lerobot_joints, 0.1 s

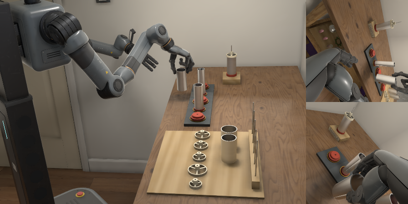R joints 21 13 -17 99 -8 -90 46, 614 -218 155, -1 -1 -100, 90 -43 0, 40, tips 17 16 124, 26 71 124, 6 73 125, -14 43 56. L joints 42 34 -49 39 -43 67 -161, 632 95 137, -33 -94 3, -68 26 68, 96, tips 17 13 122, 29 -106 123, 6 -107 125, -18 -107 121. Torso joints 679. Base. Camera -513 -1656 821, 50 76 -41, 81 -58 -8
{"right_j1.pos": 21.2, "right_j2.pos": 12.9, "right_j3.pos": -16.9, "right_j4.pos": 99.5, "right_j5.pos": -8.2, "right_j6.pos": -90.2, "right_j7.pos": 45.8, "right_grip.pos": 41, "right_thumb_x.pos": 16.8, "right_thumb_y.pos": 16.0, "right_thumb_z.pos": 123.6, "right_index_x.pos": 25.7, "right_index_y.pos": 71.1, "right_index_z.pos": 124.3, "right_middle_x.pos": 5.6, "right_middle_y.pos": 73.1, "right_middle_z.pos": 124.5, "right_ring_x.pos": -13.5, "right_ring_y.pos": 42.7, "right_ring_z.pos": 56.3, "left_j1.pos": 42.1, "left_j2.pos": 33.6, "left_j3.pos": -49.0, "left_j4.pos": 38.7, "left_j5.pos": -42.8, "left_j6.pos": 66.8, "left_j7.pos": -161.3, "left_grip.pos": 100, "left_thumb_x.pos": 16.9, "left_thumb_y.pos": 12.6, "left_thumb_z.pos": 122.0, "left_index_x.pos": 29.1, "left_index_y.pos": -106.0, "left_index_z.pos": 123.5, "left_middle_x.pos": 5.6, "left_middle_y.pos": -106.9, "left_middle_z.pos": 124.6, "left_ring_x.pos": -18.0, "left_ring_y.pos": -107.0, "left_ring_z.pos": 121.0, "t1.pos": 679.5, "forward.pos": 0.0, "left.pos": 0.0, "turn_left.pos": 0.0}

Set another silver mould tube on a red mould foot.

{"right_j1.pos": 29.6, "right_j2.pos": 11.4, "right_j3.pos": -17.8, "right_j4.pos": 87.8, "right_j5.pos": -6.5, "right_j6.pos": -85.6, "right_j7.pos": 46.1, "right_grip.pos": 26, "right_thumb_x.pos": 18.0, "right_thumb_y.pos": 29.9, "right_thumb_z.pos": 121.7, "right_index_x.pos": 25.8, "right_index_y.pos": 65.4, "right_index_z.pos": 122.8, "right_middle_x.pos": 5.6, "right_middle_y.pos": 66.5, "right_middle_z.pos": 122.6, "right_ring_x.pos": -13.4, "right_ring_y.pos": 42.2, "right_ring_z.pos": 56.3, "left_j1.pos": 42.2, "left_j2.pos": 33.6, "left_j3.pos": -49.0, "left_j4.pos": 38.6, "left_j5.pos": -42.8, "left_j6.pos": 66.8, "left_j7.pos": -161.4, "left_grip.pos": 100, "left_thumb_x.pos": 16.8, "left_thumb_y.pos": 12.6, "left_thumb_z.pos": 122.0, "left_index_x.pos": 29.1, "left_index_y.pos": -106.0, "left_index_z.pos": 123.5, "left_middle_x.pos": 5.6, "left_middle_y.pos": -106.9, "left_middle_z.pos": 124.6, "left_ring_x.pos": -18.0, "left_ring_y.pos": -107.0, "left_ring_z.pos": 121.0, "t1.pos": 679.5, "forward.pos": 0.0, "left.pos": 0.0, "turn_left.pos": 0.0}
